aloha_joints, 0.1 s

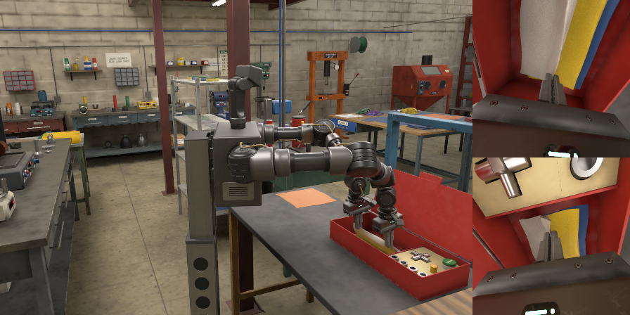R joints 97 11 -126 75 -52 8 46, 634 -143 70, 15 6 -99, -92 -35 -16, 2. L joints 95 -4 -119 77 -64 3 -77, 568 26 71, 14 5 -99, -92 -35 -15, 3. Torso joints 772. Base. Camera 52 -1470 773, -1 97 -25, 100 0 -3
[1.657, -0.071, -2.084, 1.342, -1.115, 0.047, -1.340, 0.02, 1.685, 0.195, -2.192, 1.305, -0.902, 0.146, 0.806, 0.02, 0.772, 0.000, 0.000, 0.000]

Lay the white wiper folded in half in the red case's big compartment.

[1.631, -0.072, -2.080, 1.365, -1.110, 0.031, -1.317, 0.05, 1.668, 0.207, -2.194, 1.338, -0.909, 0.130, 0.817, 0.04, 0.772, 0.000, 0.000, 0.000]
